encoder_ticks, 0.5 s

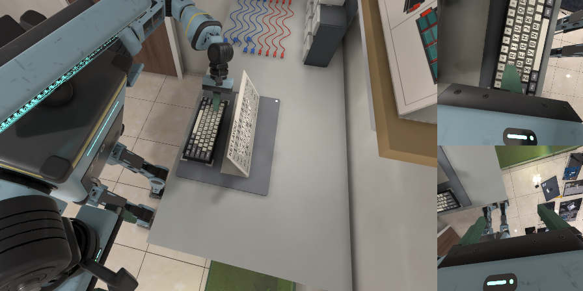R joints 19 136 37 120 141 -85 46, 342 -262 335, 0 0 -100, 0 -100 0, 110. L joints 131 83 -118 123 109 -60 -59, 377 306 50, 2 -49 -87, -100 0 -2, 0. Torso joints 414. Base. Camera 530 -234 770, -12 46 -88, 97 24 -1
2265,3596,2465,3409,3654,1076,2571,110,3535,2997,702,3453,3285,1371,1373,0,414,0,0,2048

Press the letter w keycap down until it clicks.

2268,3595,2465,3409,3655,1074,2571,110,3548,3001,720,3466,3279,1335,1395,30,413,0,0,2048
